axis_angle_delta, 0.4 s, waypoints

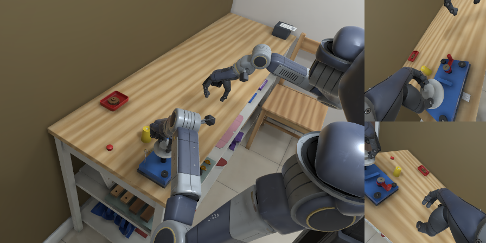R 398 -346 174, 0 0 -100, 100 8 0, 45, tips 15 17 124, 24 77 125, 6 77 125, -10 40 66, -22 39 59. L 457 -53 123, 1 1 -100, -76 65 0, 34, tips 16 -22 125, 24 -72 125, 7 -70 125, -10 -43 56, -22 -42 51. Base. Camera 212 556 820, 24 -71 -66, -89 -43 15

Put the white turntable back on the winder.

right position: 0.0 -0.1 0.0; thumb: 0.0 0.0 0.0; index: 0.0 0.1 0.0; middle: 0.0 0.0 0.0; ring: 0.0 0.0 0.0; little: 0.0 0.0 0.0
left position: 0.0 0.0 -1.0; rotation: -0.70 0.64 0.33 0.7; gripper: 1.9; thumb: 0.2 -2.2 -0.5; index: -0.1 1.1 -0.2; middle: -0.1 0.9 -0.3; ring: 0.0 0.0 0.0; little: 0.1 0.1 0.1
base: 0.0 0.0 0.0
